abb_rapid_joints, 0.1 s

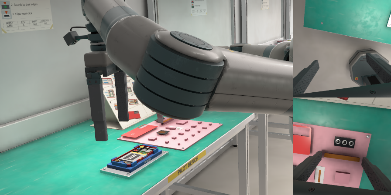R joints 84 66 -83 90 88 -92 43, 600 -511 27, 0 0 -100, -33 -94 0, 108. L joints 111 55 -85 108 -71 107 -123, 529 320 247, 0 0 -100, 0 -100 0, 128. Torso joints 587. Camera 233 1052 476, 27 -94 -22, -96 -26 -7
T_ROB_R: MoveAbsJ [84.5,65.6,-83.4,89.5,87.6,-91.5,43.3], vmax, fine, tool0;
T_ROB_R: g_MoveTo 108.3;
T_ROB_L: MoveAbsJ [111.0,54.7,-84.6,108.1,-70.9,107.2,-123.1], vmax, fine, tool0;
T_ROB_L: g_MoveTo 128.0;
Set_torso [587.2];

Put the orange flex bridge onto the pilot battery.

T_ROB_R: MoveAbsJ [84.0,65.6,-83.5,89.6,87.3,-91.0,43.3], vmax, fine, tool0;
